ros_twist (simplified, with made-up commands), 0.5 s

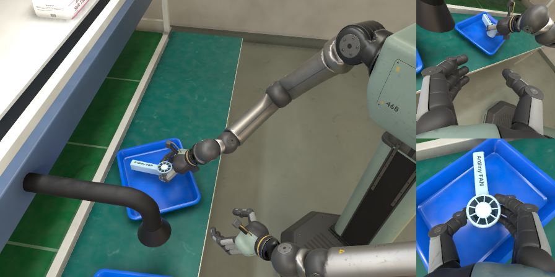R 598 -513 60, 41 -56 -72, -81 -59 1, 48, tips 0 -36 143, 23 23 146, 0 29 146, -23 27 146. L 597 -149 189, 5 -86 -51, -94 -22 28, 63, tips 0 41 145, 23 -40 146, 0 -40 146, -23 -40 146. Camera 940 223 1081, -40 -55 -73, -81 58 1

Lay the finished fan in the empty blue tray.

right_twist: {linear: {x: 0.002, y: -0.002, z: 0.000}, angular: {x: 0.00, y: 0.00, z: 0.00}}
right_gripper: {position: 0.033}
right_thumb: {thumb_x: 0.000, thumb_y: 0.000, thumb_z: 0.000}
right_index: {index_x: 0.000, index_y: 0.000, index_z: 0.000}
right_middle: {middle_x: 0.000, middle_y: 0.000, middle_z: 0.000}
right_ring: {ring_x: 0.000, ring_y: 0.000, ring_z: 0.000}
left_twist: {linear: {x: 0.002, y: 0.001, z: -0.002}, angular: {x: 0.00, y: 0.00, z: 0.00}}
left_gripper: {position: 0.064}
left_thumb: {thumb_x: 0.000, thumb_y: 0.000, thumb_z: 0.000}
left_index: {index_x: 0.000, index_y: 0.000, index_z: 0.000}
left_middle: {middle_x: 0.000, middle_y: 0.000, middle_z: 0.000}
left_ring: {ring_x: 0.000, ring_y: 0.000, ring_z: 0.000}
